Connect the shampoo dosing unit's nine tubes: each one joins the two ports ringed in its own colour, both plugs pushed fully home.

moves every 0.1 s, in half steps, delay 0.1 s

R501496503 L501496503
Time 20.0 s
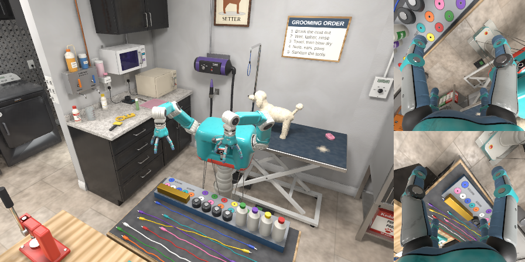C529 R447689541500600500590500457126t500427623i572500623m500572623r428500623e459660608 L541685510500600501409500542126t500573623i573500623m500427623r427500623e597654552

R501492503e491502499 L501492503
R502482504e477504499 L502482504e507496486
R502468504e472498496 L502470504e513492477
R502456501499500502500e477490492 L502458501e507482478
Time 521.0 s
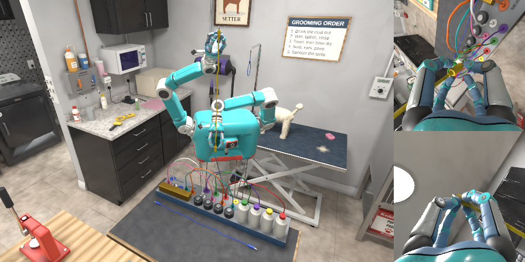C529 R521531505513426434580548463007t500495622i516500622m500515622r494500623e456608561 L524669504494580441435542563025t500518623i522500623m500480623r481500623e597619551

Ri488498494m502488494 Lt500495500i495500500m500505500r505500500
Ri488498494m502488494 Lt500495500i495500500m500505500r505500500
Ri488498494m502488494 Lt500495500i495500500m500505500r505500500
Ri488498494m502488494 Lt500495500i499500500m500501500r505500500
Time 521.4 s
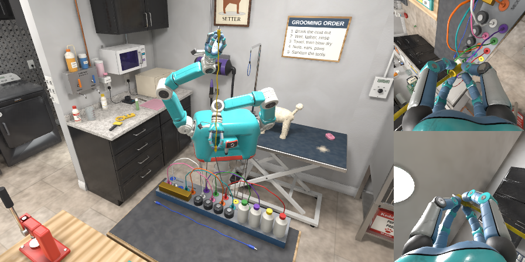C529 R521531505513426434580548463007t500495622i516500622m500515622r494500623e456608561 L524669504494580441435542563014t500512623i518500623m500485624r486500623e597619551

Ri488498494m502488494 Lt500495500i501500500r506500500
Ri488498494m502488494 Lt500495500r506500500
Ri488498494m502488494 Lr506500500
Ri488498494m502488494 Lt500500499r506500499
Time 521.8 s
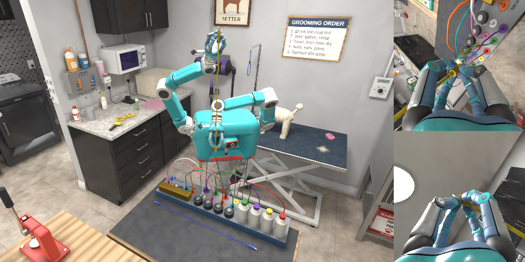C529 R521531505513426434580548463007t500495622i516500622m500515622r494500623e456608561 L524669504494580441435542563011t500508624i519500624m500483624r491500624e597619551

Ri488498494m502488494 Lt500495497i492500497m500509496r507500496
Ri488498494m502488494 Lt500488493i483500492m500518491r516500489
Ri488498494m502488494 Lt500485492i479500489m500521488r520500486
Ri488498494m502488494 Lt500484490i477500487m500523486r522500484
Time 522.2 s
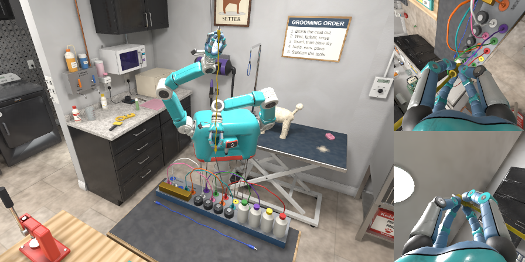C529 R521531505513426434580548463007t500495622i516500622m500515622r494500623e456608561 L524669504494580441435542563007t500506623i516500623m500486623r494500623e597619551

Ri488498494m502488494 Lt500482488i474500484m500526483r525500481
Ri488498494m502488494 Lt500482487i474500483m500526482r525500480
Ri488498494m502488494 Lm500526482
Ri488498494m502488494 Lt500481487i473500482m500527481r526500479
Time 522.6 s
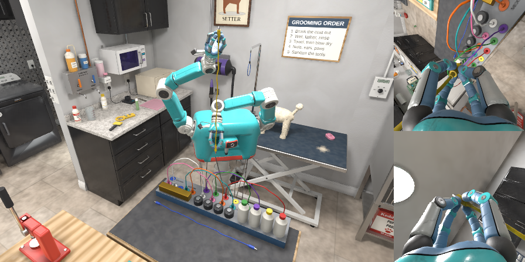C529 R521531505513426434580548463007t500495622i516500622m500515622r494500623e456608561 L524669504494580441435542563005t500506622i516500622m500487622r495500622e597619551

Ri488498494m502488494
Ri488498494m502488494 L501496503t500475480i465500472m500535471r533500468
Ri488498494m502488494 L501494503t500474477i463500469m500537467r535500464
Ri488498494m502488494 Lt500473477i463500468m500537466r535500463
Ri488498494m502488494 L499496502t500473476i462500467m500538465r536500462
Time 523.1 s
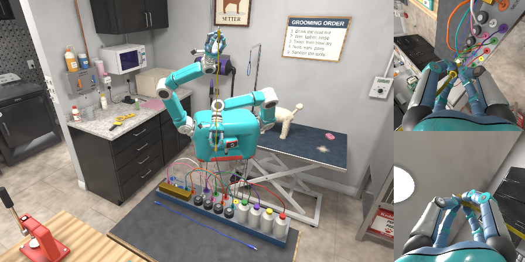C529 R521531505513426434580548463007t500495622i516500622m500515622r494500623e456608561 L524669504494580441435542563004t500505622i515500622m500487622r495500622e597619551

Ri488498494m502488494 Lt500472476i462500466m500538464r536500461
Ri488498494m502488494 Lt500472475i461500465r536500460
Ri488498494m502488494 Lt500472474i460500463m500539462r537500458
R499506502504498498500i488498494m502488494 L504500501498502499500t500471473i460500462m500539461r537500457
R497520501509496494500i488498494m502488494e490510486 L512506496i459500461m500540460r538500456
R494538498515492488500i488498494m502488494e483518475 L520512492503504499500t500470472i459500460m500540459r538500455
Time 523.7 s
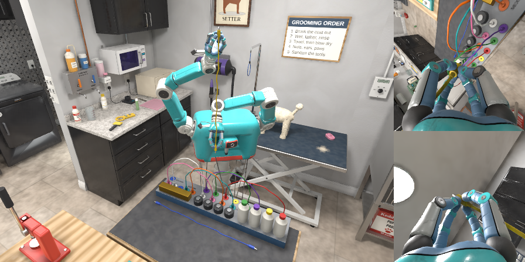C529 R521533505513427432581547465007t500495622i516500622m500515622r494500623e455609560 L524669504494580440436543564004t500505622i515500622m500488622r496500622e599619551

R493556493521490483500i488498494m502488494e479522470 L524516489503506499500
R493570493527488477500i488498494m502488494e480524465 L529518485501506498500i459500459
R493582496532486473500i488498494m502488494 L534522484503506499500
R494586494533486472500i487498493m502488493r515500490 L540526483503508499500
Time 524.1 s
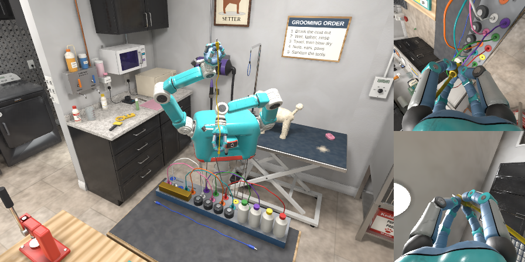C529 R519547503509439421590540480007t500495622i516500622m500515622r494500623e450613554 L530673501492581442439542567004t500505622i516500622m500488622r496500622e606621548

R499586494533486469500t500509494i485498492m502486492r517500489 L543528483503508499500
R502586494534488467500t500511494i483498491m502484492r519500488 L546530480503508499500
R502586494532490466500t500511493i483498490m502483491r519500487 L548532479504510498500
R503584495532492466500i483498490m502484491e502504489 L546532480504510498500
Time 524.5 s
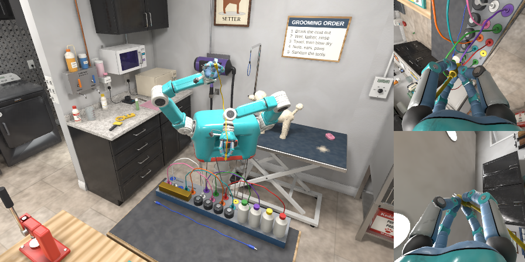C529 R519568501505458409598519497007t500495622i516500622m500515622r494500623e449616550 L540680496489582445443540572004t500505622i516500622m500488622r496500622e616624543

R506584494530494465500i483498490m502484491e504504491 L546530480504508498500
R508582496529494464500i483498491m502484491 L546530480503510499500
R512582496530494462500t500509494i486498493m502486493r517500489e509504487 L548532479503510499500
R515582495530496462500t500507496i489498495m502489495r514500492e513500487 L549532477502508497500
